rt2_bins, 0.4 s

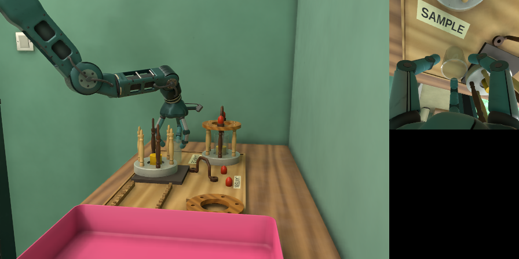R 357 446 84, 0 0 -100, 7 -100 0, 65, tips 0 -41 152, 35 20 153, -35 20 152. Base. Camera 849 -670 387, -34 92 -21, 94 35 1

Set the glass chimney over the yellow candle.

0 128 128 128 128 128 128 164 128 134 128 122 125 128 132 126 128 128 128 128
